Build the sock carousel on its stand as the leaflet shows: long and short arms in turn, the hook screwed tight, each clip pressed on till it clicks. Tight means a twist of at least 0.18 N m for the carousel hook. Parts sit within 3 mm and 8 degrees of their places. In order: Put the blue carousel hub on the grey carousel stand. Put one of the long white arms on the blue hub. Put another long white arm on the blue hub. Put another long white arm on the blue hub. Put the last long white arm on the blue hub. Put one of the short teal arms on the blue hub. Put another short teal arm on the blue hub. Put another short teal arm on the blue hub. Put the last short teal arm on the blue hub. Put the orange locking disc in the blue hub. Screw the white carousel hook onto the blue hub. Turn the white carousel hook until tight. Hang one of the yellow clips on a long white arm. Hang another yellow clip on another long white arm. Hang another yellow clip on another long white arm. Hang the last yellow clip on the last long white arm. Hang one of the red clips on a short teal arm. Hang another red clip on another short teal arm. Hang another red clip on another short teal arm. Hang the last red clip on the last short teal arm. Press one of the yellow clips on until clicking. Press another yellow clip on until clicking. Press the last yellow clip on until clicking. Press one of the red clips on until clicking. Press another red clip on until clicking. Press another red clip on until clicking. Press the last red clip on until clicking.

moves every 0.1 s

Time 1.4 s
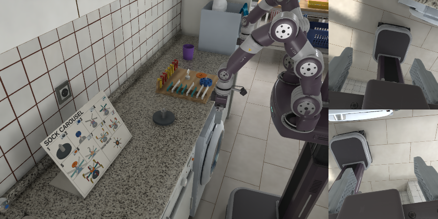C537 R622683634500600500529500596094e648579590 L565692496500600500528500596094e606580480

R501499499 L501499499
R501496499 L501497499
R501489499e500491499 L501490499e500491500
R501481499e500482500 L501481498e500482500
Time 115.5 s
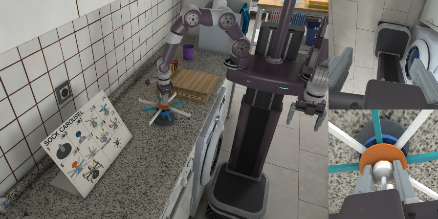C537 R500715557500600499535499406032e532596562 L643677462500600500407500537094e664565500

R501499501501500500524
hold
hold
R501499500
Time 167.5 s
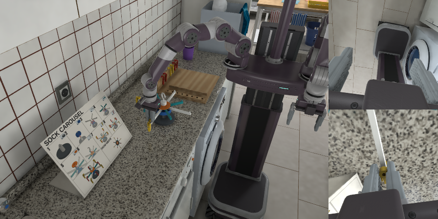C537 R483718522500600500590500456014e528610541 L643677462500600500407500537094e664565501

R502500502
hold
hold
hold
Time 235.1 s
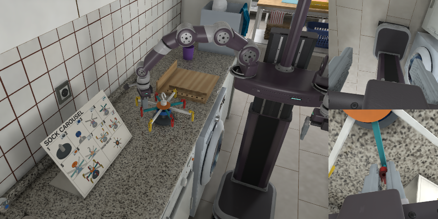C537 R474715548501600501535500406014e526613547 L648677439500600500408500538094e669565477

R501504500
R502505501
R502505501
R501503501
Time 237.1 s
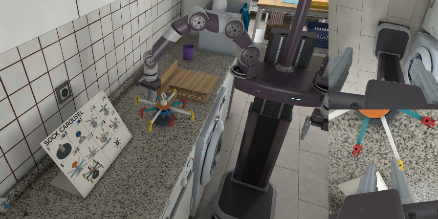C537 R485695534499600502586502449025e537592539 L648677439500600500408500538094e669565477

R526495469499454499500
R525498471500456500500
R524499472500459500500
R521498476499465499500
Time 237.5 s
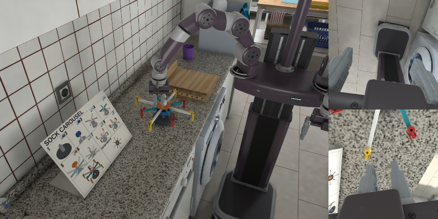C537 R495694520498600501599501513025e543587532 L648677439500600500408500538094e669565477

R517498481499472499500
R513499487500481499500
R508500493500488500500
R504500497499494500500
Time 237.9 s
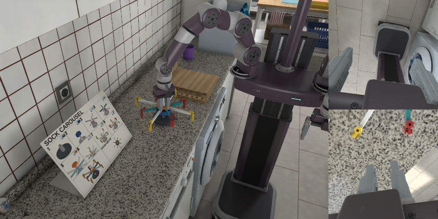C537 R500694514499600501590501543025e546586529 L648677439500600500408500538094e669565477

R502499499
hold
R502499500500500500500
hold
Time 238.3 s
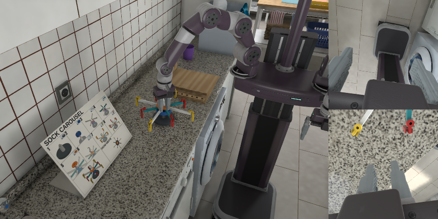C537 R500694514499600500589501545025e546586528 L648677439500600500408500538094e669565477

B500501497
B501502490
R501498501 B502503480
B503504470
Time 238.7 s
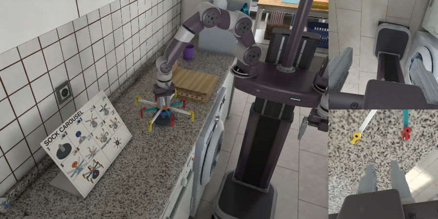C537 R500694519499600500591501541025e546586531 L644677438500600500409500542094e667565476

B504506461
B504508454
B505509446
B506510439
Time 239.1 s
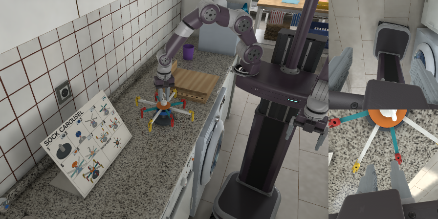C537 R500694539499600500596501527025e548586543 L631677437500600500417500556094e660565471

B507510433
B507511428
B507512425
B508512422
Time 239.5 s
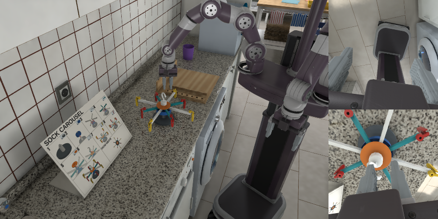C537 R506694567499600500600501504025e553586560 L611677439501600500431500573094e647565466

B508512421
R502499500 B508513421
B508513421
B507512423
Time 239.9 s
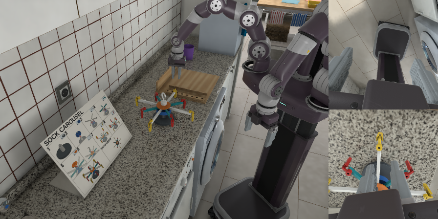C537 R520694595499600501598501480025e564586577 L590677445501600500451500587094e632565463

B507511427
B507511432
B506510437
B505509443
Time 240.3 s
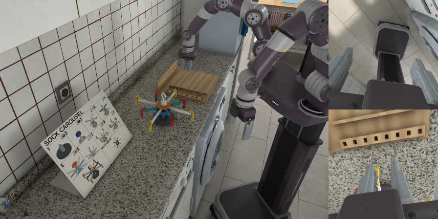C537 R537694616500600501592501460025e576586590 L575677455501600500470500595094e619565463

B505508450
B504506458
B503505467
B502504476
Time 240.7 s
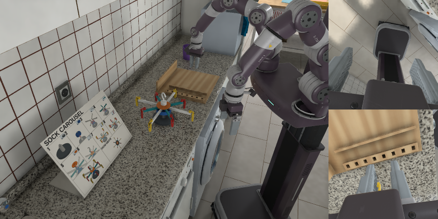C537 R548694626500600501586501450025e585586596 L567677462501600500482500598094e611565465

B501503486
B501501493
B503502491
B507504479
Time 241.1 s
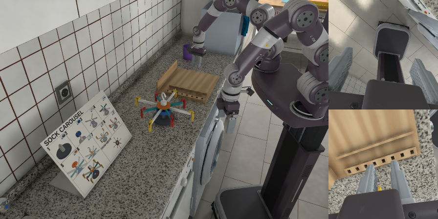C537 R552694629500600501584501447025e587586597 L564677464500600500485500599094e608565466

B512506465
B517509453
B521511443
B523512435
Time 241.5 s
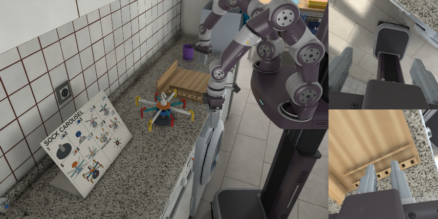C537 R563694638500600501575501434025e593586601 L550677473500600500501500600094e595565468

B525512430
B526512428
B525512429
B523512433
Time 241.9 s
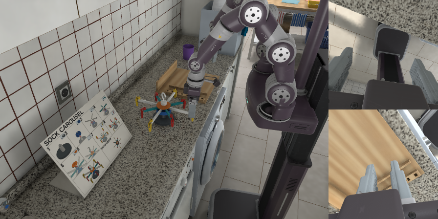C537 R581694649500600501559501419025e602586606 L532677490501600500522500597094e575565475

B521511440
B518509450
B513507462
B508505475
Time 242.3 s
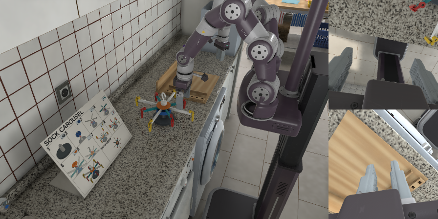C537 R593694653500600501547501412025e609586608 L523677503501600500536500593094e563565483

B504502489
hold
hold
hold
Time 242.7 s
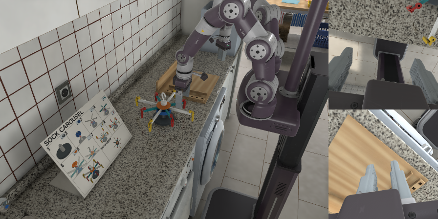C537 R595694653500600501546501411025e610586608 L523677504500600500537500593094e561565484

hold
R494499494500492500475 L494501501500507500460
R488499489500483500500 L487503504500516500460
R482499484500474500500 L477507509500528500460
